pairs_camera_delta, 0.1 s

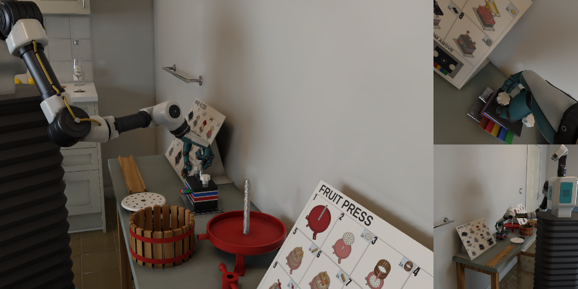R -68 73 1473, 0 97 26, 91 -10 40, 40, tips 15 19 125, 24 74 126, 7 74 125, -10 41 66, -22 40 58. Base. Camera 596, 1 -96 -27

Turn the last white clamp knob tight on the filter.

position x=+1 y=+1 z=+0 rotation rx=+1.0 ry=-22.7 rz=-5.9 grip=+1 thumb thumb_x=+0 thumb_y=+0 thumb_z=+0 index index_x=+0 index_y=+1 index_z=+0 middle middle_x=+0 middle_y=+0 middle_z=+0 ring ring_x=+0 ring_y=+0 ring_z=+1 little little_x=+0 little_y=+0 little_z=+0 | base forward=+0 left=+0 turn_left=+0.0
